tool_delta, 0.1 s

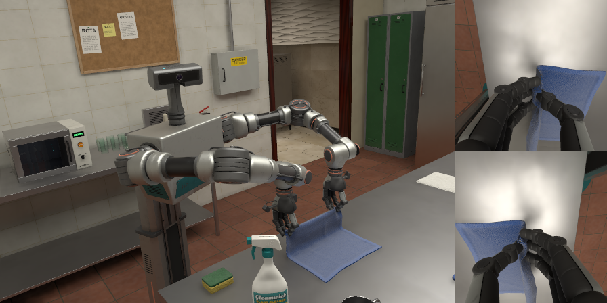R 163 717 1259, 0 100 0, -57 0 83, 3, tips 0 -21 143, 23 -8 142, 0 0 146, -23 -7 143. L 390 715 1415, -1 100 0, 56 1 -83, 2, tips 0 15 144, 23 6 143, 0 -5 148, -23 5 144. Base. Camera 821, -2 30 96, 100 8 0

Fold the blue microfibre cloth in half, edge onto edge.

R500475488500500500497t500511496i500500501m500492496r500498499 L500524488500500500498t500485493i500501499m500514494r500502499 B500500500
